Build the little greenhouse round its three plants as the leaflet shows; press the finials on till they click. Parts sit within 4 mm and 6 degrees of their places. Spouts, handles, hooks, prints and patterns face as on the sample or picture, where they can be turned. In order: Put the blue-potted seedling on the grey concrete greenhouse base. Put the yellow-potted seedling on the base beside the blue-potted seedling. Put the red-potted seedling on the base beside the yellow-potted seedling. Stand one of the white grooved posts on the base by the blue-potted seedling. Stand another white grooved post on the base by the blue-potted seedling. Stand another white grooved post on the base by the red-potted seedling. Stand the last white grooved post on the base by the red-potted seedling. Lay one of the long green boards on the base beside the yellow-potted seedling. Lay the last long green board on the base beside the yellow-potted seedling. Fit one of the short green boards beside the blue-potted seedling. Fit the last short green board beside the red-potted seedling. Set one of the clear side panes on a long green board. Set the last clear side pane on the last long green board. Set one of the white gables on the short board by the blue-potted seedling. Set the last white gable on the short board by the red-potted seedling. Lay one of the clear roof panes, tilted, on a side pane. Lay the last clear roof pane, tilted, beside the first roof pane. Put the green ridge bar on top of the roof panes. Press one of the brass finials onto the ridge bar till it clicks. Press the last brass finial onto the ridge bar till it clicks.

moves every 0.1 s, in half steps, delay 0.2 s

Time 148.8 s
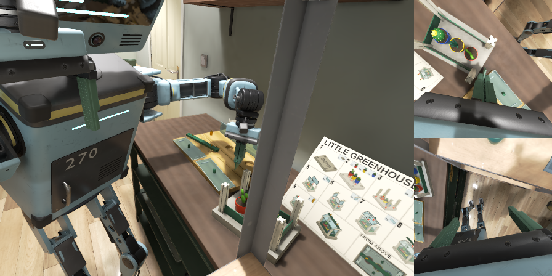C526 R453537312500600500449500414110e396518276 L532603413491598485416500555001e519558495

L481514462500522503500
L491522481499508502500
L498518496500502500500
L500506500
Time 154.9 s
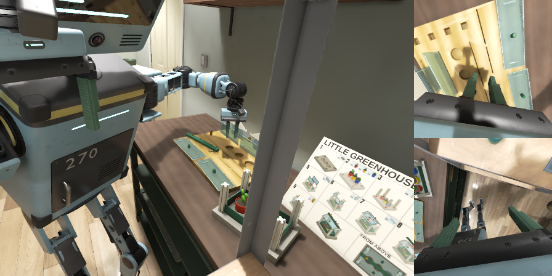C526 R453537312500600500449500414110e396518276 L536614492501600494400500493025e471559535

L511498609504470501500e470500508
L510498610504472501500e479498505
L510500610504472501500e482498504
L510506610504474501500e492498501
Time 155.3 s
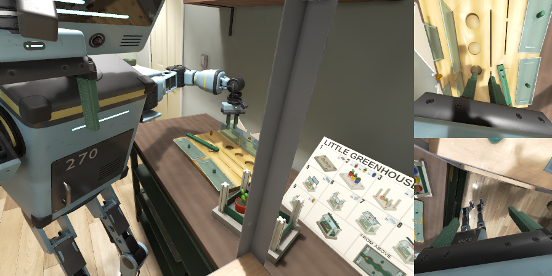C526 R453537312500600500449500414110e396518276 L538613515501600496405500470025e463559537

L511508609504476501500e497498500
L510514600504480501500e506500499
L511518589503484500500e511500498
L506526563502492501500e510504497
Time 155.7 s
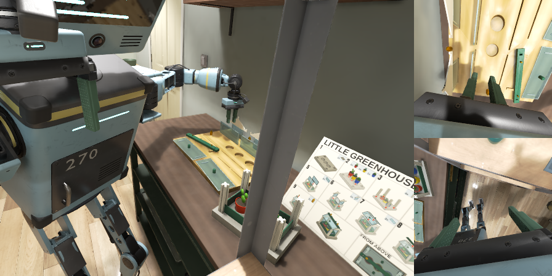C526 R453536312500600500449500414110e396518276 L540615539501600499412500453025e463558537

L504526535
L503518512
L500506503
hold
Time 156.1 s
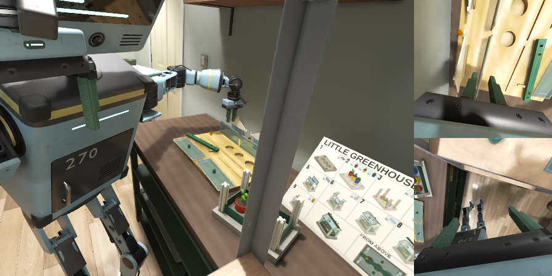C526 R453537312500600500449500414110e396518276 L541620548500600500413500450025e465559537

hold
L500516500
L498534499
L498544499
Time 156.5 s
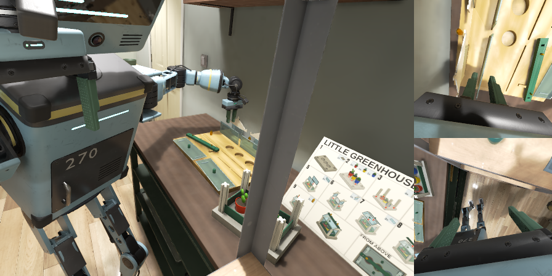C526 R453537312500600500449500414110e396518276 L541621548500600500413500450025e465559537

L500544500
L500538500
L500526500
L500512500
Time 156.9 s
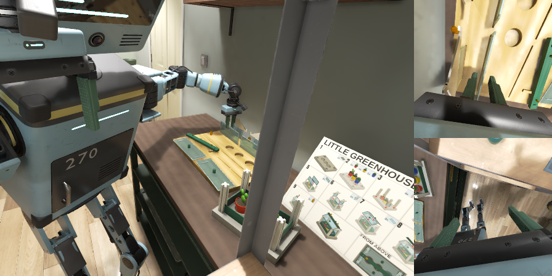C526 R453537312500600500449500414110e396518276 L540630548500600500413500450025e466559537

L500504500
hold
L500500500500500500474
hold
hold
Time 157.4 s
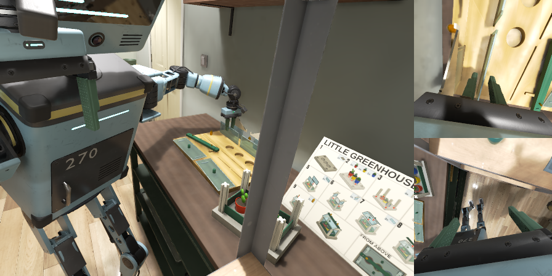C526 R453537312500600500449500414110e396518276 L540632548500600500413500450025e466559537

hold
hold
hold
L500484500
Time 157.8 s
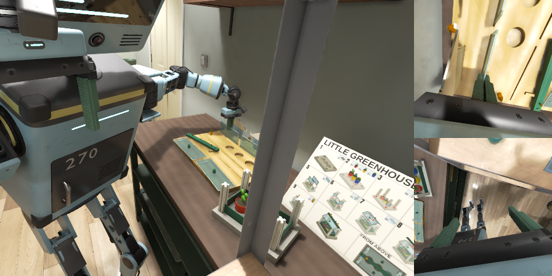C526 R453537312500600500449500414110e396518276 L540632548500600500413500450002e466559537

L500464500e489502502
L498448499e486502502
L500434497
L500416490502498501500
